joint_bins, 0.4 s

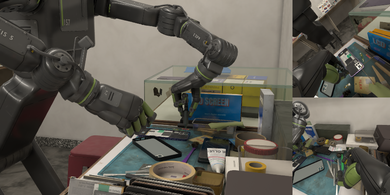R joints 107 86 -147 124 33 -6 90, 370 -243 135, 0 65 -76, 100 0 0, 16, tips 17 25 107, 17 69 108, 6 44 74, -10 40 66, -21 39 59. L joints 77 3 -101 53 -71 106 43, 431 55 94, -3 9 -100, 98 -17 -5, 2, tips 17 -34 124, 16 -56 126, 6 -45 62, -10 -44 55, -20 -38 54. Torso joints 448. Base. Camera 609 -901 349, -29 93 -21, 95 30 -1

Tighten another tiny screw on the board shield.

128 128 127 128 128 129 128 43 128 128 128 128 128 128 128 128 128 128 128 128 128 128 128 119 165 149 152 153 78 224 0 128 128 128 128 128 128 128 128 128 128 128 128 128 128 128 128 128 128 128
